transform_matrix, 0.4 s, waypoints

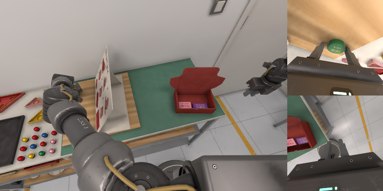R 489 -278 161, 11 0 -99, -2 -100 0, 24. L 602 728 27, 37 26 -89, -57 82 0, 67. Base. Camera 101 247 766, 54 3 -84, 0 -100 -3
right matrix: 0.994 -0.022 0.110 0.489 -0.022 -1.000 -0.001 -0.278 0.110 -0.002 -0.994 0.161; gripper: 0.024
left matrix: -0.730 -0.571 0.375 0.602 -0.508 0.821 0.261 0.728 -0.457 0.001 -0.890 0.027; gripper: 0.067
base: 0.000 0.000 0.000

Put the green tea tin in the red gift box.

right matrix: 0.994 -0.022 0.110 0.489 -0.022 -1.000 0.000 -0.278 0.110 -0.002 -0.994 0.161
left matrix: -0.729 -0.572 0.376 0.603 -0.508 0.820 0.263 0.728 -0.459 0.001 -0.889 0.026; gripper: 0.063
